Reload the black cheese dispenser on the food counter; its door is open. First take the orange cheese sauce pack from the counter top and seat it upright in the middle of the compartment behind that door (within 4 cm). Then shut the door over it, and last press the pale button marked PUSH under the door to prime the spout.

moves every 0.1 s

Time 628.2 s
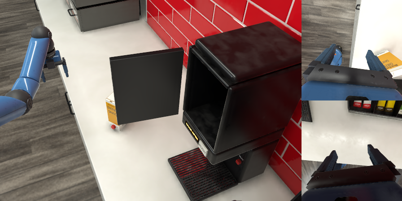C543 R552714328506600503566498425094e480683296 L386712519501600503594498533094e378677441

hold
L503502499503501500500
L509506498508503501500
L516511496514504501500
L523514492518506501500
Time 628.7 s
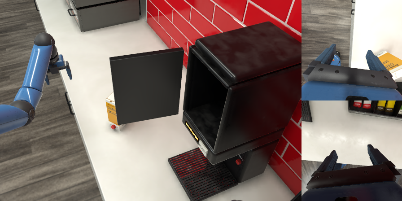C543 R552714328506600502566498425094e480683296 L392716518501598519596494528094e380685435

L526516489521508502500
L529516487524509501500
L528514484525509501500
L527512483524510501500
L526510482524510501500
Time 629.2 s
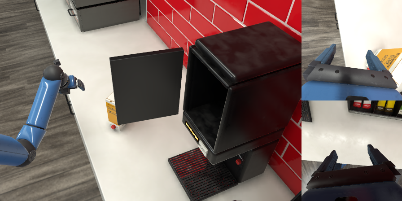C543 R552714328506600502566498425094e480683296 L407723510506580559599488506094e383706408

L526509481524511500500
L526509479524512500500
L525509477524512501500
L525511474523512501500
L525515472522513500500
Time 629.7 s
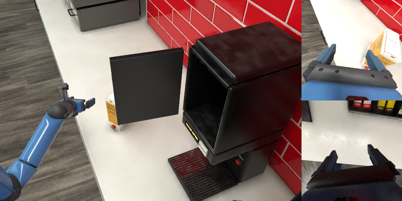C543 R552714328506600502566498425094e480683296 L421729497521548585598493479094e377717378

L528515474522514499500
L534512478521515498500
L536510481519515496500
L534510483517514495500
L528509484514512495500
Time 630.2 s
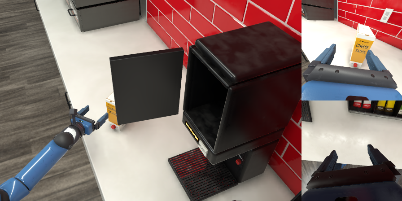C543 R552714328506600503566498425094e480683296 L439735485547514587588500453094e371718366

L522506487511510494500
L513503491507506495500
hold
hold
hold
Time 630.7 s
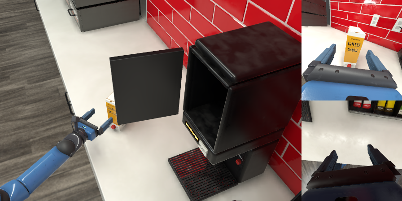C543 R552714328506600503566498425094e480683296 L443736482553504585585500447094e371718366

L506502507502501499500
L512504515503502499500
L518506525502502499500
L524507534501503499500
L528507539
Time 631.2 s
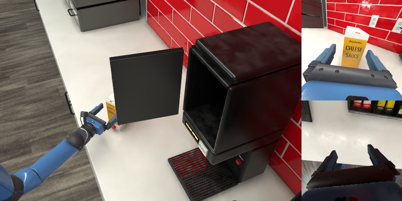C543 R552714328506600503566498425094e480683296 L453738495557499582582500443094e379716378

L528506538499502500500
L524503531499502500500
L518501523500502500500
L513501516
R499499499 L509500512
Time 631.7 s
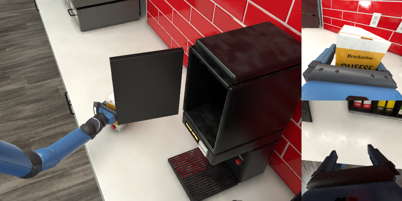C543 R552714328506600503566498425094e480683296 L464740509559499581581500441094e391710398

L505499506
L502499502
hold
L501499501500500500460
L501499501500500500460
L501499501500501500460
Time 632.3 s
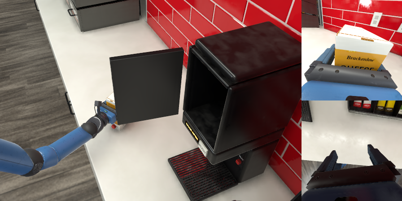C543 R552714328506600503566498425094e480683296 L464740510559500581581500441083e392709400

L501499501500501500460
L501499501500500500460
L501499500500500500490
L501499499500501500490
L501499499500501500490
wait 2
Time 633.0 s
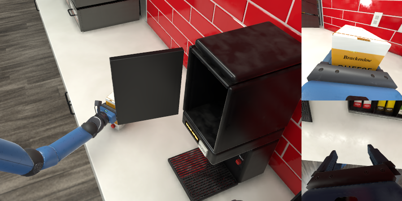C543 R552714328506600502566498425094e480683296 L464740510558500581581500442071e392709400

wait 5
L502499499
hold
L502499498
hold
hold
hold
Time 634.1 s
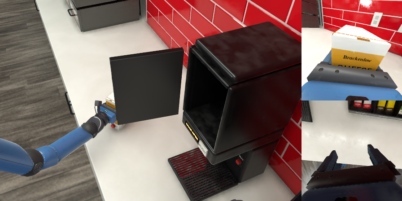C543 R552714329506600502566498425094e480683296 L464740510558500581581500442070e392709400

L502489497
L503478495500500500500
L507466487502500498500
L511460475505502497500
R498498496 L514470459504505497500
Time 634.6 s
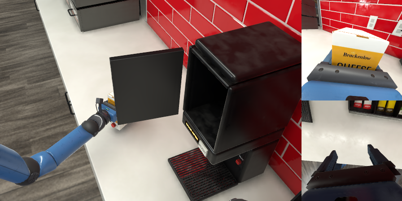C543 R553714329505600502566498425094e480683296 L468730503560500580580500440070e389712392

L517478449503507497500
L519485445503508498500
L521487447503509497500
L521491447503510497500
L520491447503510497500
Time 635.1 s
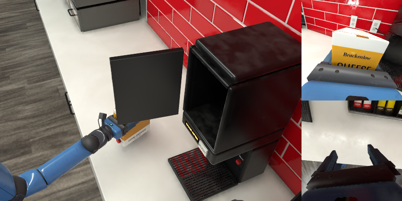C543 R553714329505600502566498425094e480683296 L480728473572498569569499428070e382716377

R499499498 L520491446503511498500
L520490445503511498500
L520490445502511498500
L520490445501511498500
L521489445501511499500
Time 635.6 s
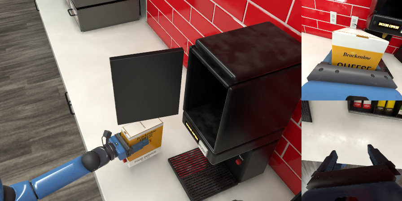C543 R553714328505600502566498425094e480683296 L491727443584499554554499416069e375717368

L520488447500510500500
L517486455500508500500
L514483464501507500500
L513479467501507499500
L513471466501507498500
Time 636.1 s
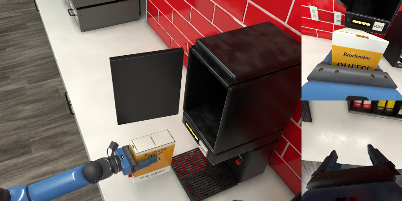C543 R553714328505600502566498425094e480683296 L500722422591502542542500409070e372718366

L513462468502506497500
L513453474502504496500
L511448482502502496500
L508445490
L505444496502499496500
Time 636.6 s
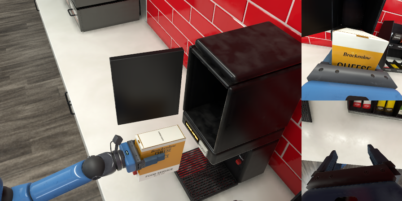C543 R553714328505600502566498425094e480683296 L506700410593501537537500407070e376717367

L503444500501498496500
L503444501501498497500
L503444501501498497500
L502445500501497497500
L502447500
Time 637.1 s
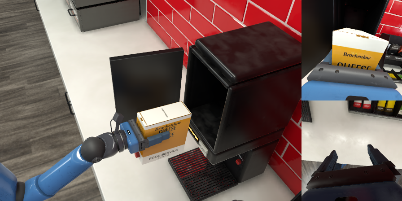C543 R553714328505600502566498425094e480683296 L509670411591500541541500409070e389716370

L501452500501499497500
L500462500
L499474499501499498500
L499485499
hold
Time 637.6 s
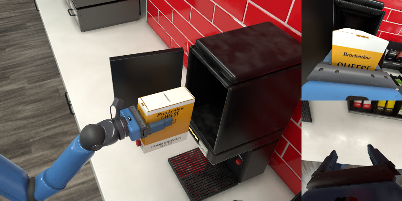C543 R553714328505600502566498425094e480683296 L510657412591499542542500409069e400713373

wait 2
L497495498
hold
L503495501
L512495504
L524495510501500498500
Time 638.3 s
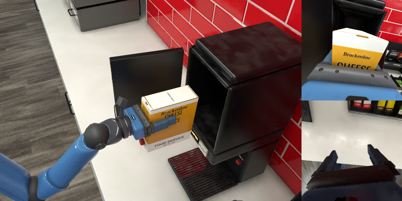C543 R552714328506600502566498425094e480683296 L514657413591498542542500409070e402712373

L535496515
L542496518501500498500
L545496519501500498500
L546495519
L545494519501500498500
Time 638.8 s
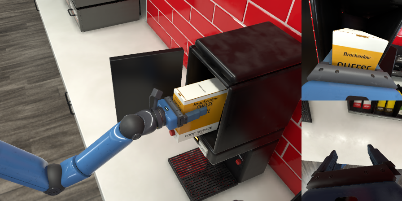C543 R553714328505600502566498425094e480683296 L541658424591496542542500409070e419703379

L545494519
L545494519501501499500
L545493519
L544493519501501498500
L537495515501502498500
